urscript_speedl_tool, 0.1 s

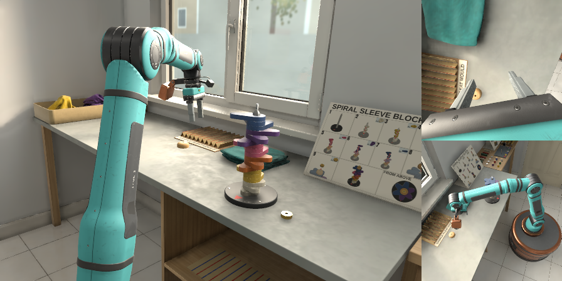R -49 290 1328, 12 99 -6, -38 -1 -92, 73. Base. Camera 467, 1 28 96, 100 -3 0

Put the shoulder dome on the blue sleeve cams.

speedl(in_tool([-0.199, -0.178, 0.113, -0.06, -0.15, -0.03]), a=5)
rq_move(86)
set_base([0.000, 0.000, 0.00])
